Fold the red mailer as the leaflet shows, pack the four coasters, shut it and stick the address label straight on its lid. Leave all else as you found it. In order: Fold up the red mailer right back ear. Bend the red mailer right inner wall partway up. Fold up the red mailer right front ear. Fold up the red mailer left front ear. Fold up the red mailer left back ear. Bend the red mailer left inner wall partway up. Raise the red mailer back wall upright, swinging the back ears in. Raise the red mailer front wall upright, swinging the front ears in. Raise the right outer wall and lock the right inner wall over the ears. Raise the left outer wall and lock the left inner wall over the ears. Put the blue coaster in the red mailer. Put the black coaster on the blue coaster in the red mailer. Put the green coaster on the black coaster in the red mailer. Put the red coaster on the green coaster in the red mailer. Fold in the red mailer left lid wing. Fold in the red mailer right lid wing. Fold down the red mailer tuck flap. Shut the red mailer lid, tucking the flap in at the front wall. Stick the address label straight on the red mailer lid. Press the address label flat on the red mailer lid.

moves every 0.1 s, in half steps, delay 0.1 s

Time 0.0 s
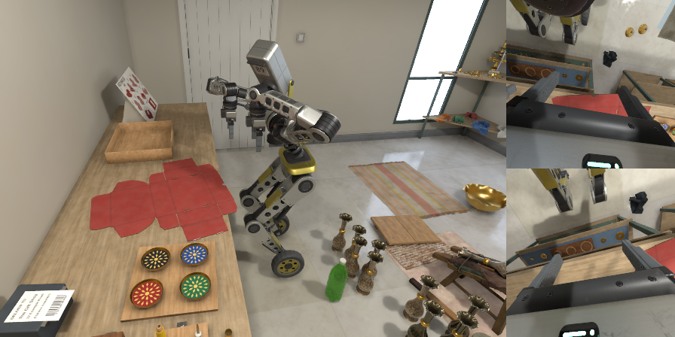C530 R477646580500600500515500401110e452606646 L509631522500600500515500401110e566592481

hold
R500496500 L500496500
R500488500e500488500 L500488500e500488500
R500474500e500474500 L500474500e500474500
R500464500e500462500 L500464500e500462500
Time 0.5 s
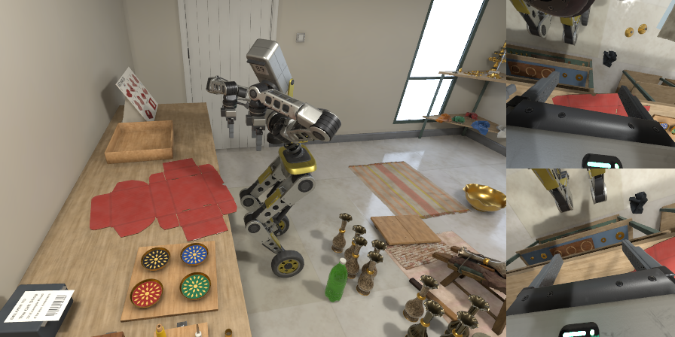C530 R477644580500600500515500401110e452605646 L509629522500600500515500401110e566591481

R500454500e500456500 L500454500e500456500
R500448500e502452499 L500448500e500452503
R500450500e502454499 L500450500e500454503
R500456500e500458500 L500458500e500458500
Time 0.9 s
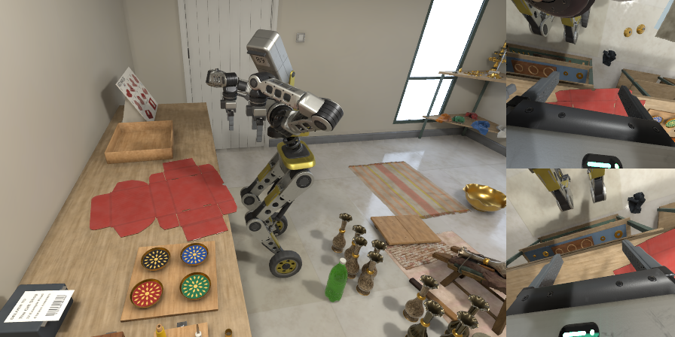C530 R477633580500600500515500401110e452596645 L509619522500600500515500401110e566581481

R500460500e500458500 L500460500e500458500
R500460500e500458500 L500460500e500458500
R500460500e500458500 L500460500e500460500
R500460500e500460500 L500460500e500460500
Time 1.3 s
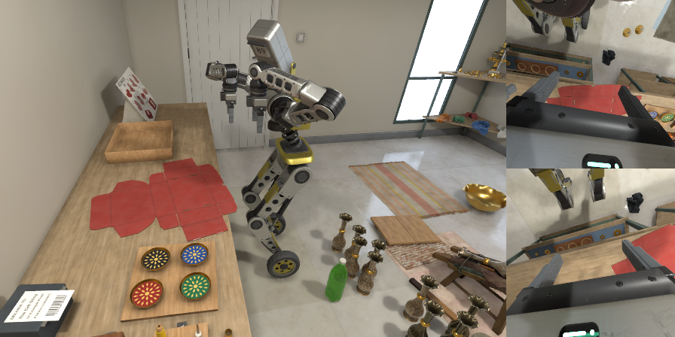C530 R477624580500600500515500401110e452587645 L509610522500600500515500401110e566572481

R500460500e500462500 L500460500e500460500
R500462500e500462500 L500462500e499460498
R500460500e500458500 L500460500e499458498
R500456500e500456500 L500456500e500456500
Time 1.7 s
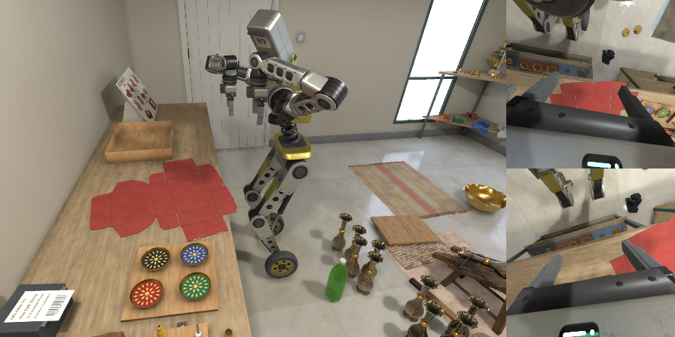C530 R477615580500600500515500401110e452578645 L509601522500600500515500401110e566563481

R500456500e500456500 L500456500e500458500
R500464500e500462500 L500464500e499462498
R500476500e498468501 L500476500e499468496
R500488500 L500488500
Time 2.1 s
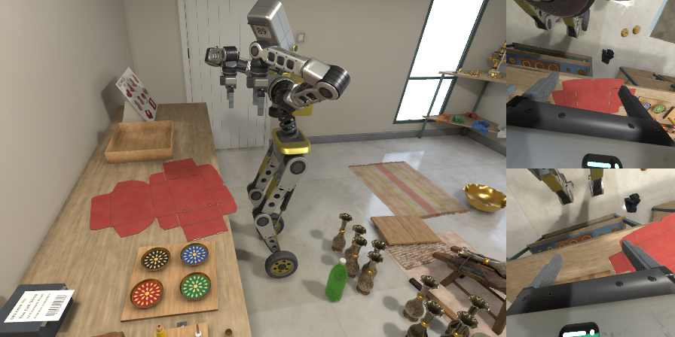C530 R477607580500600500515500401110e452569645 L509592522500600500515500401110e566554481

hold
R500500500
hold
hold
B500500501
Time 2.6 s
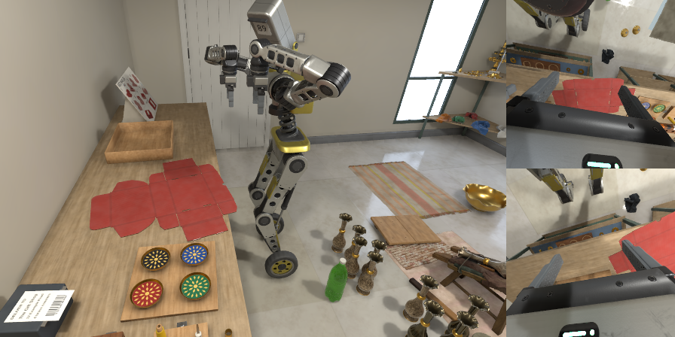C530 R477606580500600500515500401110e452567646 L509592522500600500515500401110e566552481

B500500505
B500500511
B500500518
B500500526
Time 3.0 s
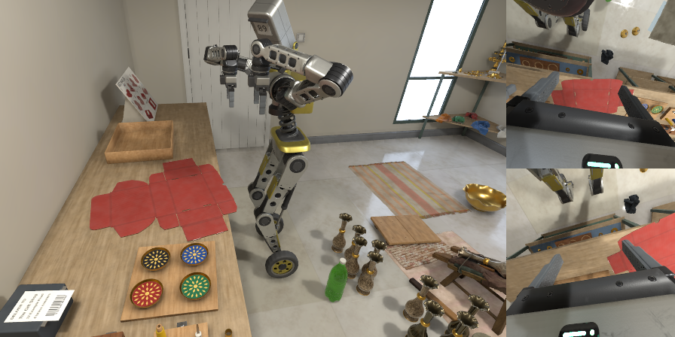C530 R478606578500600500517500402110e451566644 L510591521500600500518500402110e568552481

B500500533
B500500540
B500500546
B500500551
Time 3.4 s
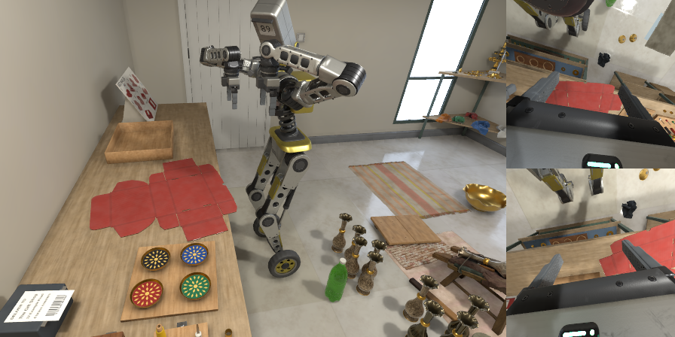C530 R480606571500600500528500404110e447566635 L519591518500600500528500404110e579552484

L503500500 B500500557
R502500499 B500500562
B500500567
B500500571
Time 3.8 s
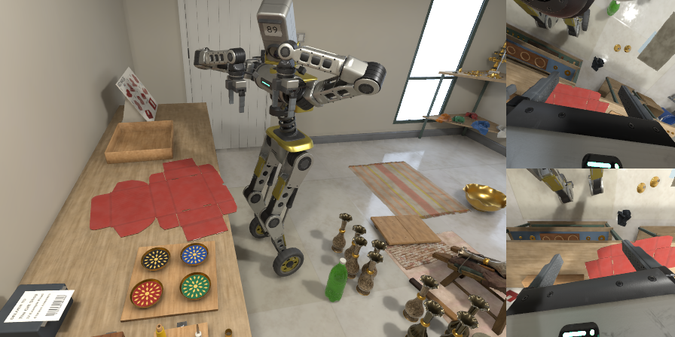C530 R487606560500600500545500410110e442566618 L534592515500600500545500411110e599552492

B500500574
B500500577
B500500580
B500500582
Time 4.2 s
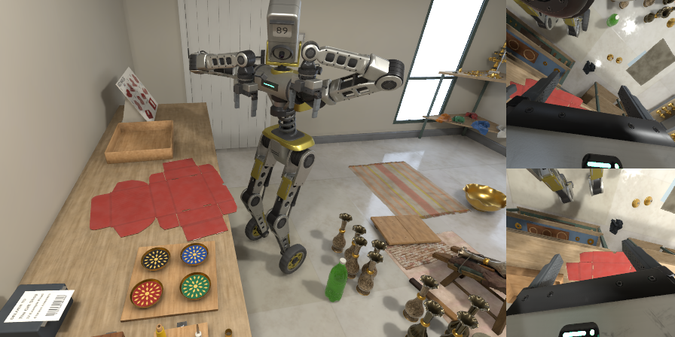C530 R497606548500600500564500423110e441566594 L554592515500600500564500423110e621552506

B500500583
B500500584
B500500583
B500500582
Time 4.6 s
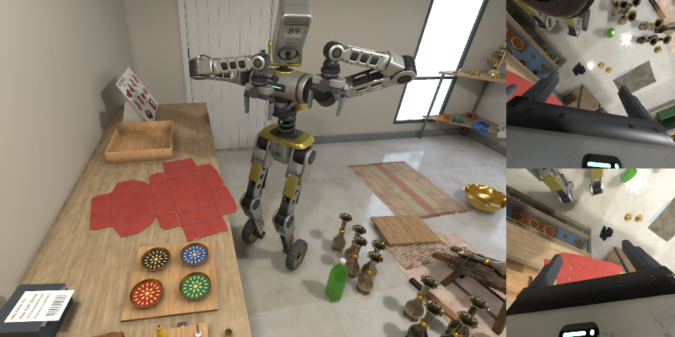C530 R512606538500600500581500442110e446566568 L575592520500600500581500442110e642552529

B500500581
B500500580
B500500577
B500500574
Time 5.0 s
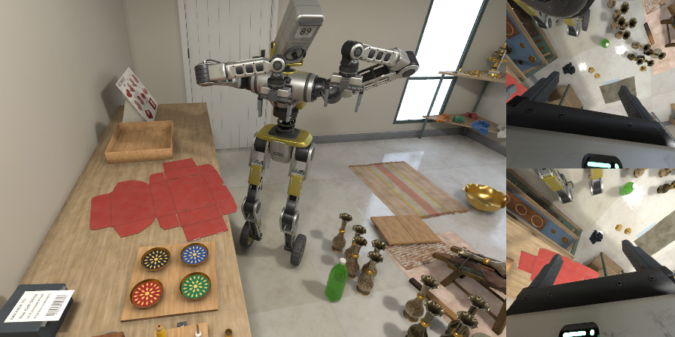C530 R528606532500600500593500463110e456566545 L594592530500600500593500464110e657552555

B500500570
B500500566
B500500561
B500500556
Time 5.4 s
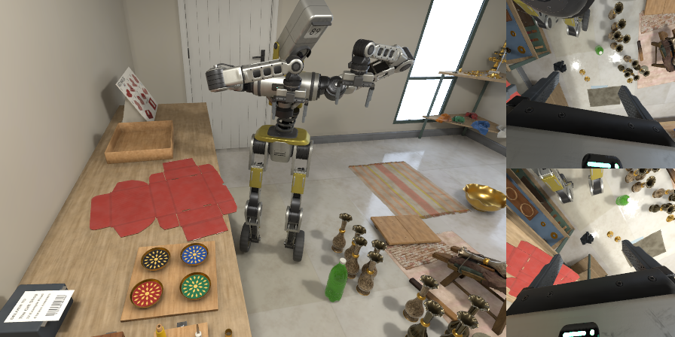C530 R542606530500600500599500484110e470566527 L607591542500600500599500484110e664552581

B500500550
B500500544
B500500538
L499500498 B500500531
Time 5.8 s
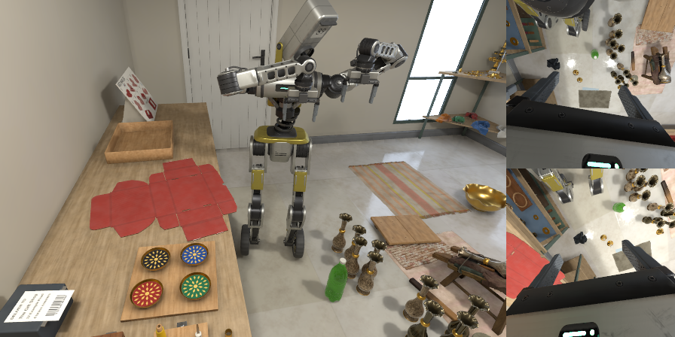C530 R553606530500600500600500498110e482566517 L615591552500600500600500499110e665552599

R499500498 B500500524
B500500517
B500500510
B502500504
